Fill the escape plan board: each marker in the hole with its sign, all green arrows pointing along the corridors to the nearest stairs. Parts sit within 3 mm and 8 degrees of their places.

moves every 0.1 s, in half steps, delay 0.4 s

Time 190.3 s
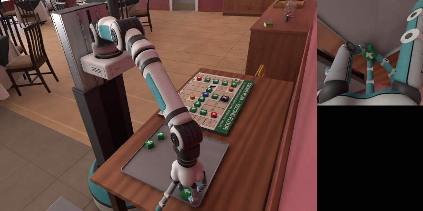C534 R507665364500600500580500440031t500475647i611464630m514519647r487519647l388463630e465553443

Ri497501502r503494497l504502503
Rl502501501
hold
R498494513t500511495i497501502m496491496r504491496
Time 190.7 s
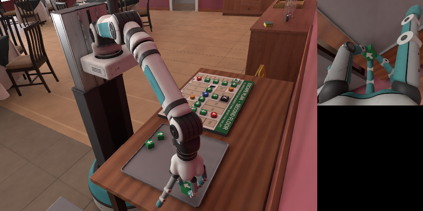C534 R507657364500600499580500440029t500476646i604467637m513518646r487518646l395466636e464547444

R500490531t500512495i495501503l497499498
R504486556500498500500m495491495r505491495
R504488584i497501502
R506492606500498500500
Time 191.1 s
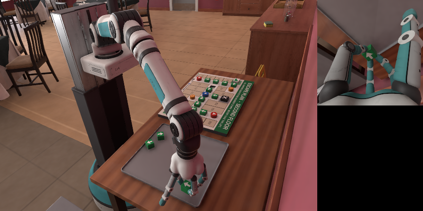C534 R507657364500600500580500440029t500476646i600468639m513518646r488518646l403469642e464547444

R506496622500496500500
R506496630
R506496630502498499500t500512494m497491496r504491496
R506498630502496499500
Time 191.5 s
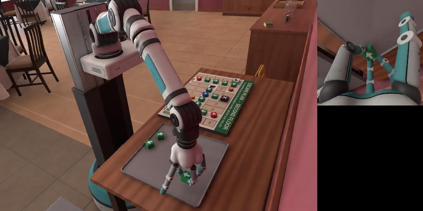C534 R507655375500600500581500441028t500476646i596469642m512517646r488517646l403469642e465536449

R506500630
R507498631503498501500
R506498630503496501500
R506498630
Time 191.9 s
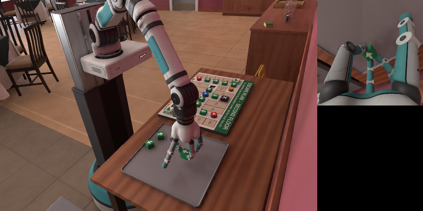C534 R509655398500600499582499442028t500476646i595469643m512517646r488517646l402469642e467519460

R506498630502496499500
R506498630r503490496
R505498628502498499500
R505498628501496502500
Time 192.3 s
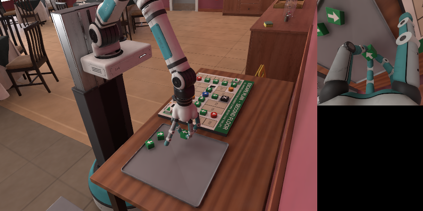C534 R511655430500600499583500445028t500476646i595469643m513517646r488517646l402469642e469509473

R505498628
R506500618502498499500
R504504600503498498500
R504508572502498499500
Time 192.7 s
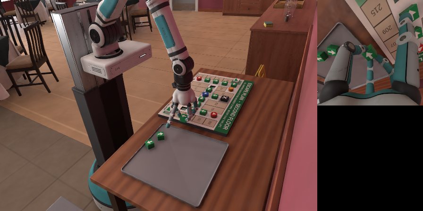C534 R513655458500600499584499446028t500476646i595469643m513517646r488517646l402469642e472503487

R502512546
R500512523
hold
hold
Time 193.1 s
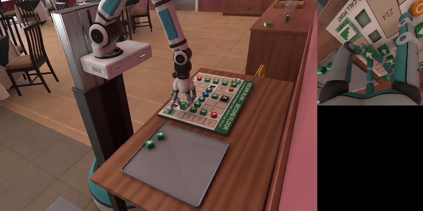C534 R514655481500600499585500448028t500476646i595469643m513517646r488517646l402469642e474500499

R497498499502498499500
Rt500513493m498491496r502490495
hold
hold
